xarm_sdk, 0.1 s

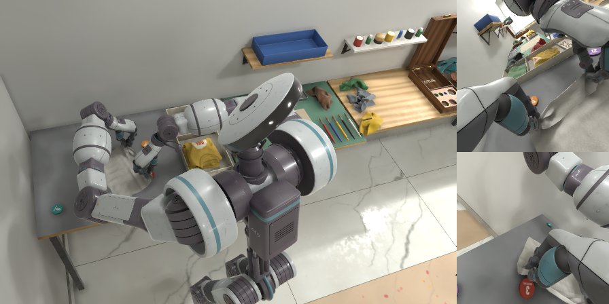R 558 99 62, 1 1 -100, 2 100 1, 0, tips 19 49 153, 32 63 155, 6 62 153. L 754 93 63, 0 0 -100, 14 99 0, 0, tips 22 -46 154, 31 -63 155, 6 -60 154. Base. Camera -381 511 1531, 45 -42 -78, -58 -81 10
right.set_servo_cartesian([557.9, 99.5, 61.6, 179.4, 0.4, 178.6])
right.set_gripper_position(0)
right.move_thumb(19.0, 48.9, 152.9)
right.move_index(31.8, 62.5, 155.0)
right.move_middle(5.7, 62.4, 153.4)
left.set_servo_cartesian([753.7, 92.9, 63.2, 179.8, -0.2, 171.8])
left.set_gripper_position(0)
left.move_thumb(21.6, -46.0, 153.9)
left.move_index(30.7, -63.2, 155.1)
left.move_middle(5.8, -59.6, 153.7)
base.move(0.0, 0.0, 0.0)

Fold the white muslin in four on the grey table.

right.set_servo_cartesian([553.5, 113.7, 75.6, 179.4, 0.3, 178.7])
right.set_gripper_position(3)
right.move_thumb(25.6, 79.9, 139.5)
right.move_index(28.1, 41.2, 144.9)
right.move_middle(6.7, 54.0, 149.2)
left.set_servo_cartesian([750.7, 107.4, 77.1, 179.8, -0.2, 169.8])
left.move_thumb(25.6, -80.7, 139.1)
left.move_index(28.0, -39.0, 144.3)
left.move_middle(6.8, -50.9, 148.6)
base.move(-0.1, 0.1, 0.0)
